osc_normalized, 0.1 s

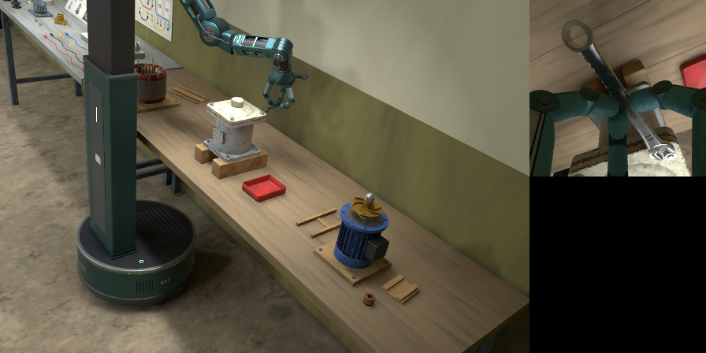R 354 -413 226, -2 -3 -100, -82 -57 3, 8, tips 0 -8 137, 18 10 137, -7 4 137. Base. Camera -892 -1738 986, 59 63 -51, 78 -62 13

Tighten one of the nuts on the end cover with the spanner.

[0.011, 0.005, 0.000, 0.000, 0.000, 0.000, 1.00, 0.000, 0.000, 0.000, 0.000, 0.000, 0.000, 0.000, 0.000, 0.000, 0.000, 0.000, 0.000]
